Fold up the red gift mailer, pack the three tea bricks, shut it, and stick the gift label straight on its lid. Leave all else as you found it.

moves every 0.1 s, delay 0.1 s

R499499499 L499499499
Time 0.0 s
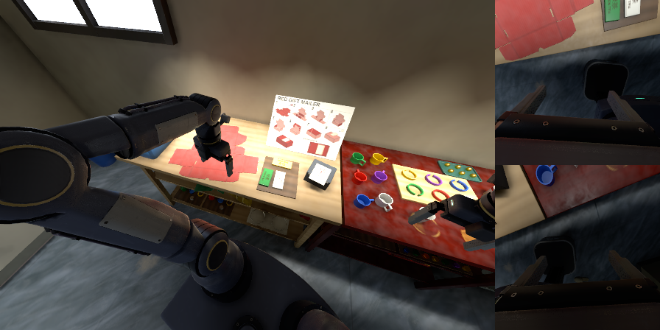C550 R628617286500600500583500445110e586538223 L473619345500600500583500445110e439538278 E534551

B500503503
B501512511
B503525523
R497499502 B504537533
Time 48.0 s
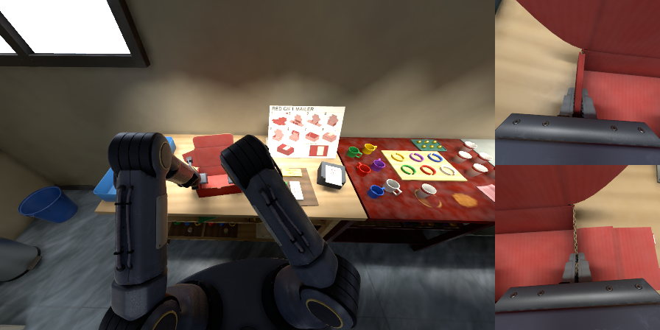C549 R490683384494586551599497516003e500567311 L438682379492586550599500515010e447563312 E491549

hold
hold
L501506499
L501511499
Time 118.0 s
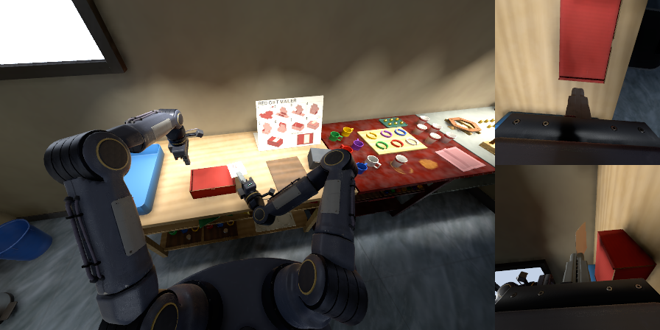C549 R487653370456503590501600497000e576605339 L433643377500600500517500401000e430558303 E491549

R443508494502510501500
R455507495502509501500
R470504496501506500500
R487501498
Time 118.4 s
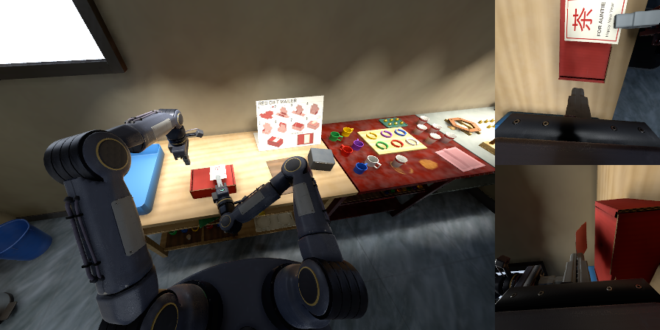C549 R464656368469500595500600500000e543621345 L433643377500600500517500401000e430557303 E491549

R496500499
hold
hold
hold
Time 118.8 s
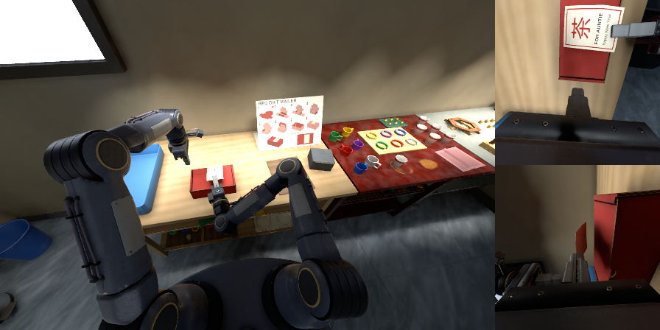C549 R463656368469500595500600500000e542621345 L433643377500600500517500401000e430557303 E491549

hold
R502499500
hold
hold
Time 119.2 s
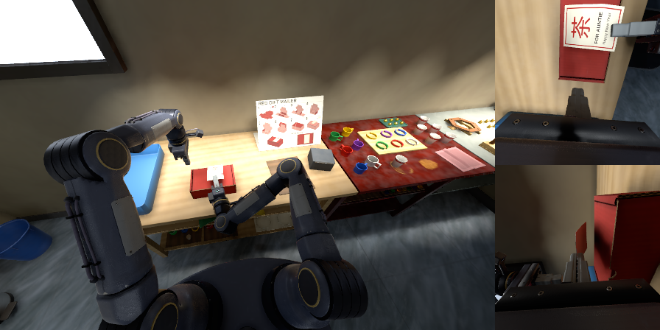C549 R463656368469500595500600500000e542621345 L433643377500600500517500401000e430558303 E491549

R501500499
hold
hold
R501509498498500500500 L511506503
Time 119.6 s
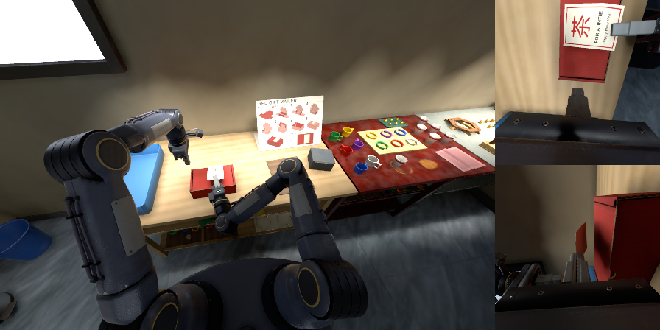C549 R463657368469500595500600500000e543621345 L433643377500600500517500401000e430558303 E491549

R501518498496499500500 L523513508
R501519499494499499500 L538522514
R501514500493500499500 L547528518
R501508499495500499500 L549531518
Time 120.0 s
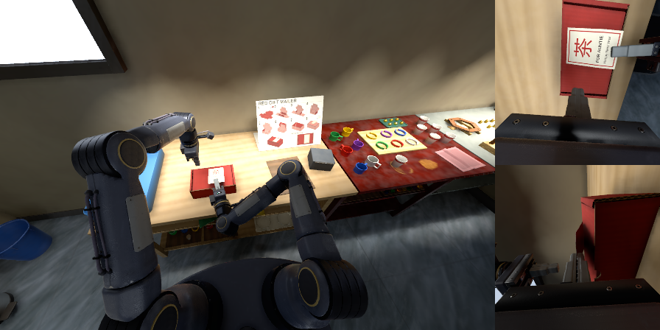C549 R463663368469507595501600493000e543624345 L445651382500600499517499401000e434561308 E491549

L542529515
L526529508501501500500
L509529502
L501523499
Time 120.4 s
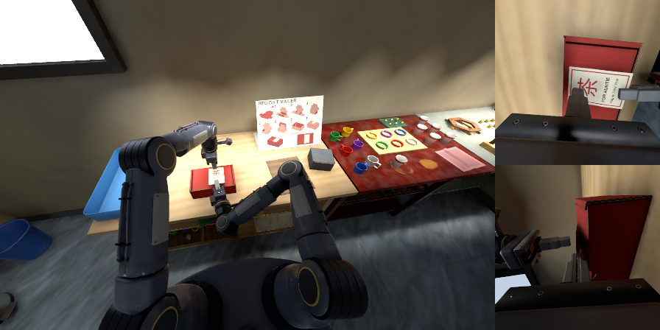C549 R463665368469510594502599490000e543624345 L460664387500600500516500401000e444572317 E491549

R500499499500500500513 L500515499
R500497499 L500507500
R500496499
R501496499
